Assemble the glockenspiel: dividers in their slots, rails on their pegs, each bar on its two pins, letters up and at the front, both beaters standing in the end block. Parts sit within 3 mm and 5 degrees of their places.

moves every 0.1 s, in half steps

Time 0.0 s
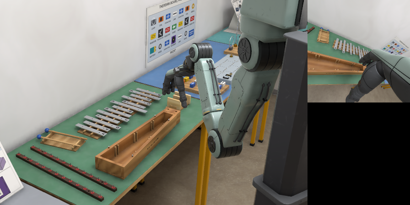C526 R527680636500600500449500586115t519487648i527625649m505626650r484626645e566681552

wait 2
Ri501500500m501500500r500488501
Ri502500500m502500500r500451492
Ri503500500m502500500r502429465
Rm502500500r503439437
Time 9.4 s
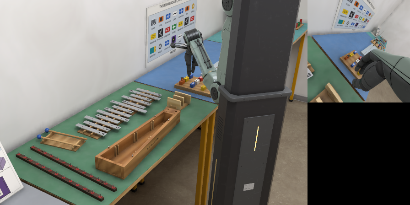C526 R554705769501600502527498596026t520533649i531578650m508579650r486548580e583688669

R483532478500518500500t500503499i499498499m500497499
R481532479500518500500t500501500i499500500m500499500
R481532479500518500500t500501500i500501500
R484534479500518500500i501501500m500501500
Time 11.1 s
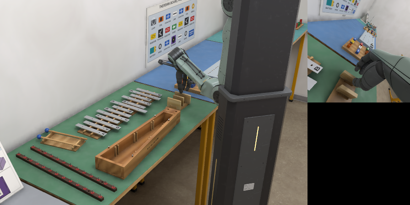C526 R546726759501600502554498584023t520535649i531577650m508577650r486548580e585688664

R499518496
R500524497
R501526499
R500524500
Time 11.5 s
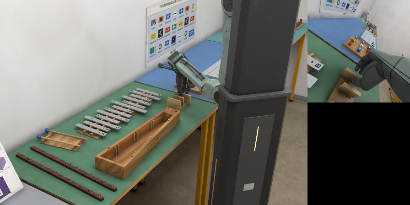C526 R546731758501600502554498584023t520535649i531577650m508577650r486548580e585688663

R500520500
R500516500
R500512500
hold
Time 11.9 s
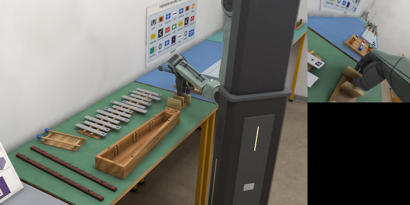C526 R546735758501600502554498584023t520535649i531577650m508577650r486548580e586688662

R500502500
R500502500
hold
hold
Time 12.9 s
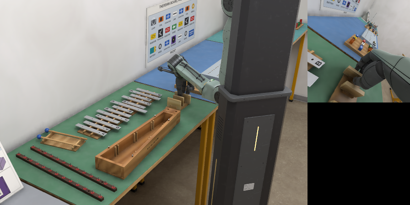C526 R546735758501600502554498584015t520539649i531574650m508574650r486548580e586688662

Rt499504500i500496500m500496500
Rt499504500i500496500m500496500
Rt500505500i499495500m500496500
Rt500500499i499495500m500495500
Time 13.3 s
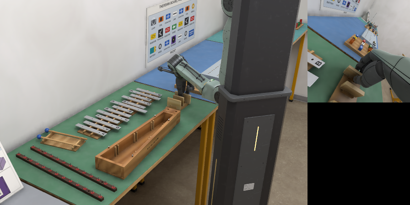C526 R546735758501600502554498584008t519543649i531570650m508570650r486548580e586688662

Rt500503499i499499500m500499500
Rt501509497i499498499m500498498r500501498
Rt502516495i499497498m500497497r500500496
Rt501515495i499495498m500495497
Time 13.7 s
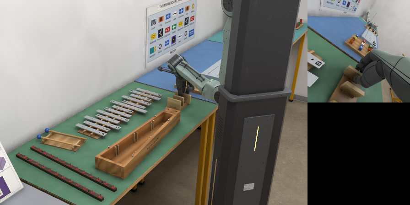C526 R546735758501600502554498584006t520544648i530569650m508569649r486549578e586688662

Ri499493498m500494498r500500496
Rm499493497r500500497
Rr500500497
Ri499493497r500501497
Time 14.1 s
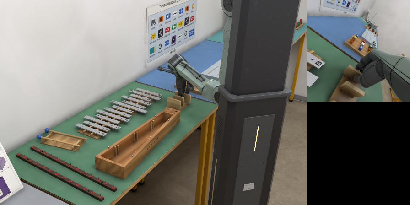C526 R546735758501600502554498584005t519545648i530569650m508569649r486548573e586688662

hold
R500488500r500501497
R500470500
R495452491500496500500t501513496i499494498r500501497
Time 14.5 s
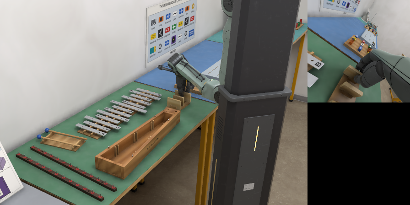C526 R546732758501600502554498584005t519545648i531569650m508569649r486550570e585688662

R484438479500486500500
R467434457499470501500
R449436430497454500500r500501499
R437446414496442498500
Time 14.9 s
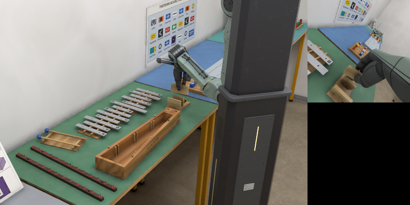C526 R539718749501600502535498594005t519545648i531569650m508569649r486551568e589688659

R433456407494436500500
R431466404494434500500
R428472401493434498500
R428476398493434498500
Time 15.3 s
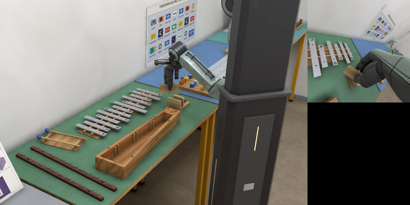C526 R524709727503600500486501599005t519545648i531569650m508569649r486551568e596688654

R430482397493432498500
R431486395494432500500
R433488394497432500500
R436492391497430500500
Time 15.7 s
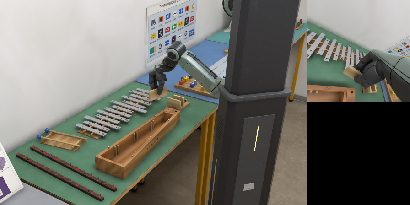C526 R509706704506600501439503579005t519545648i531569650m508569649r486551568e599688656

R437496390497428503500
R440500387498428504500
R447502386500428506500
R452504385498428510500
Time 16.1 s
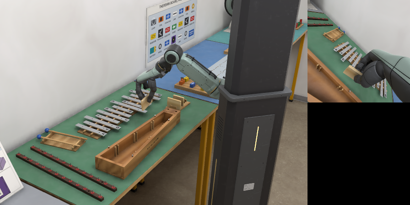C526 R497705679503600504406502535005t519545648i531569650m508569649r486551568e600688658

R455508385498428513500
R459512387496428514500
R461514390492430515500
R464514390491430516500
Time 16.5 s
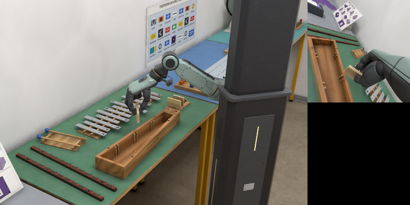C526 R487707654493600502402493481005t519545648i531569650m508569649r486551568e598688660

R468516392488430516500
R470520393485428516500
R471524395484430515500
R475528402482436513500
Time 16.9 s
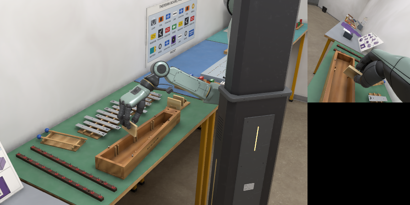C526 R481711629484598487427480435005t519545648i531569650m508569649r486551568e590688660

R478532415482444510500
R484534440485458508500
R491534468490478504500
R497526487494492500500
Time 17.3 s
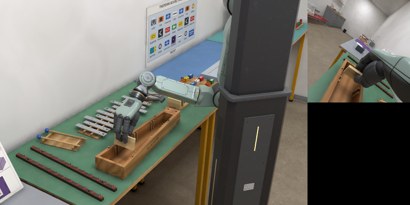C526 R477719615485595474452470418005t519545648i531569650m508569649r486551568e581688660

R500512497497498500500
hold
hold
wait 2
R499500501t500512496
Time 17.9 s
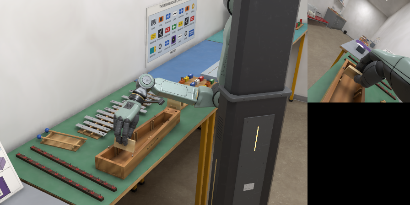C526 R477720615485595473452469418005t519545648i531569650m508569649r486551568e581688660

R496504501501498499500
R496506501
R497508503501500499500
R501506504
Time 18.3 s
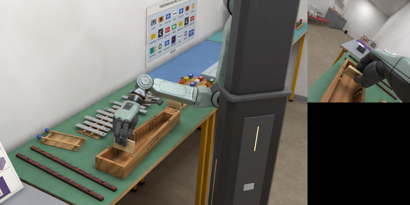C526 R477722615487595473453470417005t519545648i531569650m507569649r486551568e579688660

R504504507
R506502510
R506500510
R505502509
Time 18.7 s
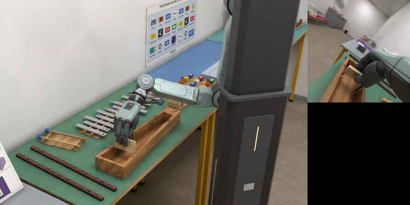C526 R478722617486595473453470417005t519545648i531569650m508569649r486551568e581688660

R505504509
R507504507
R507504507
R505504509501500499500
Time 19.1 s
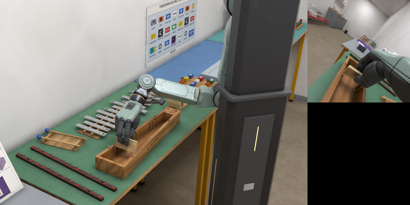C526 R479723619487595473453470417005t519545648i531569650m507569649r486551568e582688660

R500502503509500495500
R495504494516500491500
R492506488520500490500
R494506490519500488500
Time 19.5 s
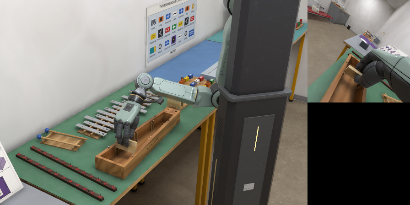C526 R479724618492598483451482415005t519545648i531569650m507569649r486551568e578688660

R495506491513500491500
R496508493510500494500
R498508494510500494500
R499510496507500496500
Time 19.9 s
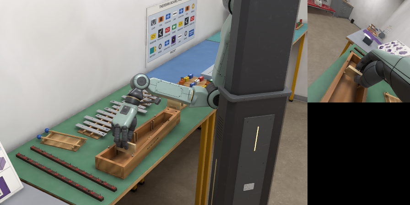C526 R478726617498600493450493413005t519545648i531569650m507569649r486551568e573687659

R497510497
R499510499
R500510500
R500510500
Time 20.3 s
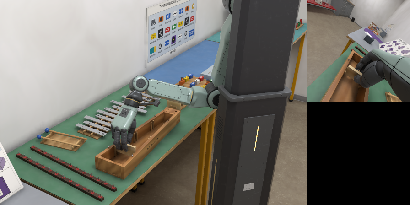C526 R478729617499600494450494413005t519545648i531569650m507569649r486551568e573687659

R500510500
R500512500
R500512500
R500510500
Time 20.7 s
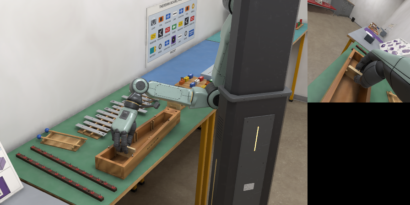C526 R478731617499600494450494413005t519545648i531569650m507569649r486551568e574688659

R500510500
R500512500
R500512500
R500510500
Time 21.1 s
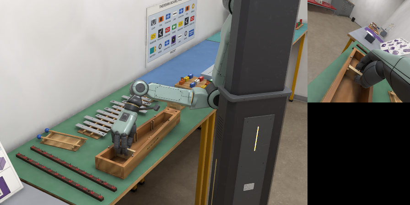C526 R478734617499600494450494413005t519545648i531569650m507569649r486551568e574688659

R500506500
hold
hold
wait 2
R500490500
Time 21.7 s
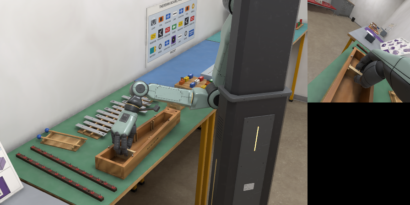C526 R478734617499600494450494413005t519545648i531569650m507569649r486551568e574688659

R500480500m500495498
R500474500
R500472500
R500472500
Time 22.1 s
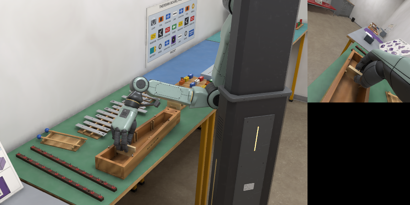C526 R478728617498600494450494413005t519545648i531569650m508569649r486551568e574688659

R500472500
R500472500
R499472499
R499476499499500501500
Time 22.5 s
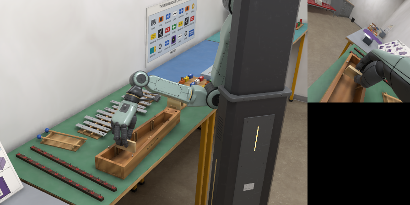C526 R478722617498600494450494413005t519545648i531569650m508569649r486551568e573687658

R499480499493500504500
R499490499482498510500
R497496497475500514500
R500498497475500514500
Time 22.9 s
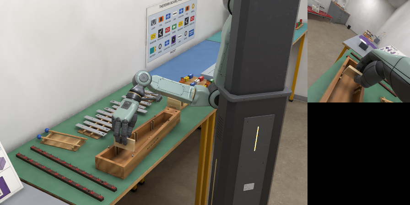C526 R477720616490598480452478415005t519545648i531569650m508569649r486551568e576688659

R499498499481500512500
R499500499490500506500
hold
hold
hold
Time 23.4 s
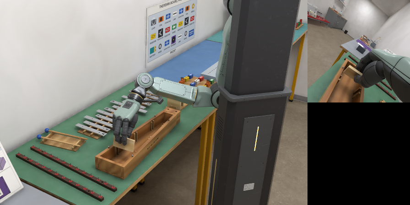C526 R477720615486595474453470417005t519545648i531569650m508569649r486551568e579688660

hold
R501502501503504503500
R501504501505512506500
R503506500507514507500
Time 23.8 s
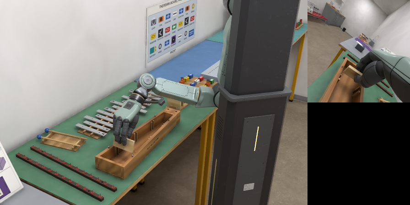C526 R477720615482596477449471419005t519545648i531569650m508569649r486551568e582688660

R504508502
R503508503
R504506507
R505502509
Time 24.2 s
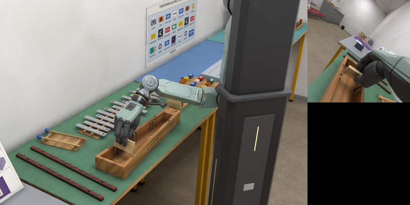C526 R477722616481596478448471420005t519545648i531569650m508569649r486551568e585688660

R506500510
R506502510
R505504509
R505506509
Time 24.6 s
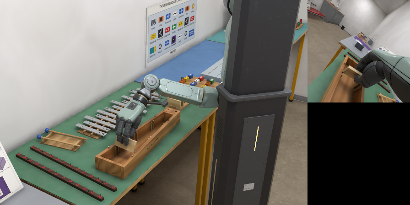C526 R479722619480596478448471420005t519545648i531569649m508569649r486551568e586688660

R505506509
R505506509501500499500
R500504500509500495500
R495506494516500488500
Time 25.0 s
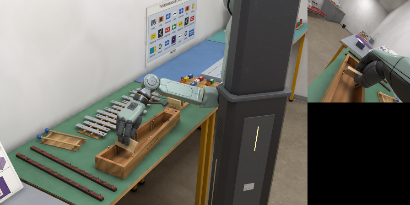C526 R479723619483597482448476418005t519545648i531568649m508570649r486551568e586688660

R494508490521500487500
R492506491518500490500
R493506493513500491500
R496508493510500494500
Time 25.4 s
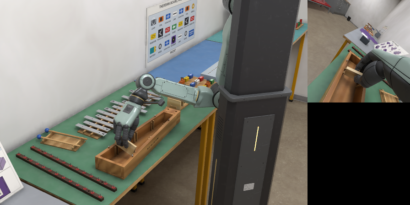C526 R478725618491599495446491416005t518545648i531569650m508569649r486551568e580688659

R496510493510500494500
R498510494
R497510497501500499500
R499512501
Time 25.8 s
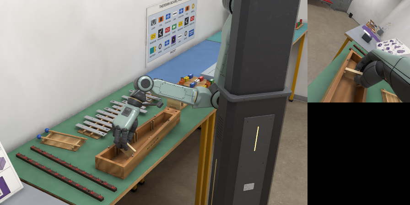C526 R478727617493600499446495416005t518545648i531569650m508569649r486551568e577688659

R500512500500500500500
R500514500
R500498500t502511497i499493498m500493498
hold
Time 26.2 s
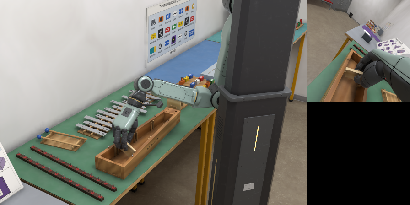C526 R478727617493600499446495416005t518544648i531568650m508569650r486551568e577688659

hold
hold
hold
R500500500
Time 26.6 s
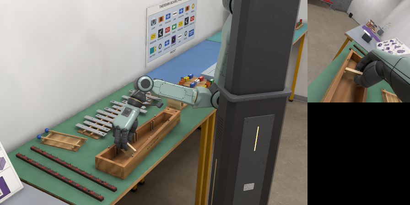C526 R478727617493600499446495416005t518544649i531568650m508569650r486551568e577688659

R500496500
R500486500
R500478500
R500474500
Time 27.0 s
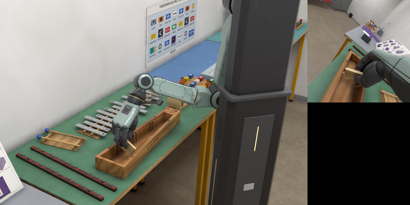C526 R478724617493600499446495416005t518544649i531568650m508569650r486551568e577688659

R500476500
R500482500494500502500
R499486499487500506500
R499492499479500513500t503513496i499495498m499494497
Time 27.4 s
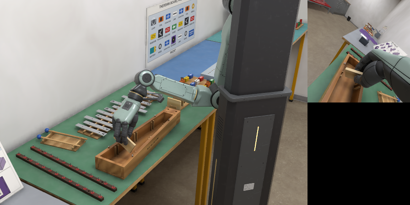C526 R477720617489599492446487417005t518544649i531568650m508569650r486551568e577688659

R499498499476500516500
R500500497479500513500
R500500497485500508500
R497500500493500504500
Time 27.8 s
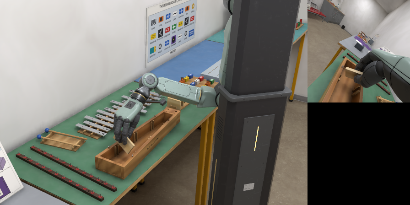C526 R477720616482596479448472419005t519544649i531568650m508568649r486551568e583688660

hold
hold
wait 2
R501500501493504493500
R498504507479516476500
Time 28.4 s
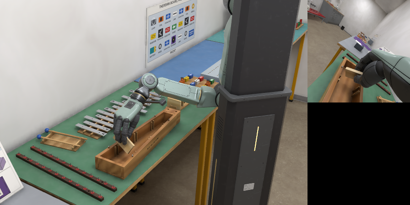C526 R477719615483596477446471421005t519544649i531568650m508568649r486551568e583688660

R495508510473520470500
R497510508484512482500
R502508506
R507504505
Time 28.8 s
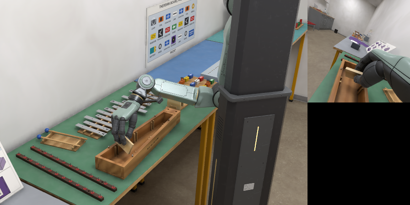C526 R477721617494594466435470430005t519544649i531568650m508568649r486551568e581688660

R507502507
R505502509
R504502510
R504502510
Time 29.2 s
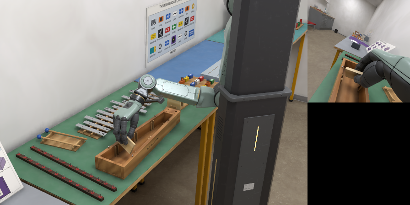C526 R478722619494594466435470430005t519544649i531568650m508568649r486551568e583688660

R505504509
R507504507
R505502509
R501502504507500496500
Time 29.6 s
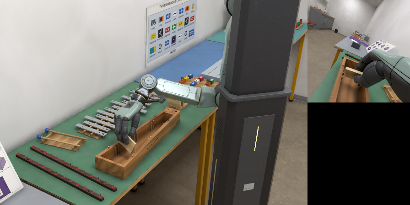C526 R479722621494594466435470430005t519544649i531568650m508568649r486551568e584688660

R498504494516500491500
R494504487519500488500
R492504488519500488500
R495506491515500490500
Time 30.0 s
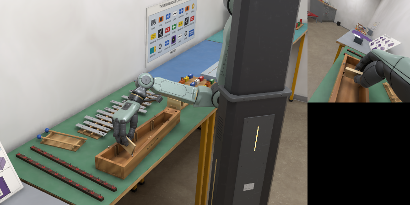C526 R478724619501598479433485427005t519544649i531568650m508568649r486551568e579688660

R496508493510500494500
R496508493509500495500
R498508494507500496500
R499510499
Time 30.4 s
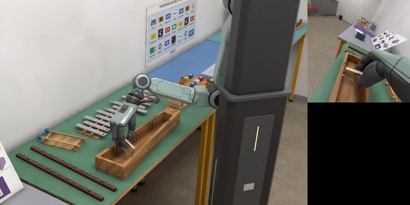C526 R478726618506599486433493426005t519544649i531569650m508568649r486551568e575688659

R500512500
R500512500
R500514500
R500500500
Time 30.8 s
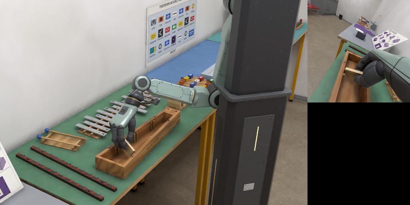C526 R478727618505599486433493426005t520544649i531568650m508568649r486551568e575688659

hold
hold
hold
hold
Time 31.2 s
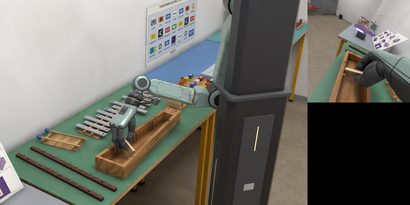C526 R478727618506599486433494426005t520544649i531568650m508568649r486551568e575688659

hold
R500488500
R500478500
R500474500
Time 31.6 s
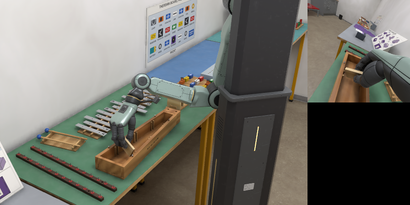C526 R478725618506599486433493426005t520544649i531568650m508568649r486551568e575688659

R500474500
R500478500497500503500
R500484500491500505500
R500492497482498510500
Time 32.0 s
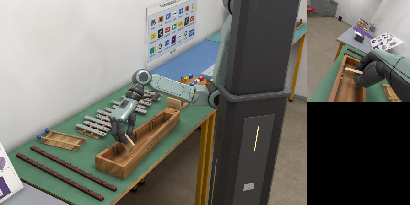C526 R477720618503598483433490427005t520544649i531568650m508568649r486551568e575688659

R499496499477498513500
R499498499477500513500
R499500499482502510500
R499500499491500505500
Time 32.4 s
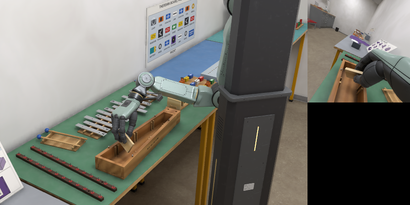C526 R477719617495594467435472429005t520544649i531568650m508568649r486551568e580688660

R499500499497500503500
hold
hold
hold
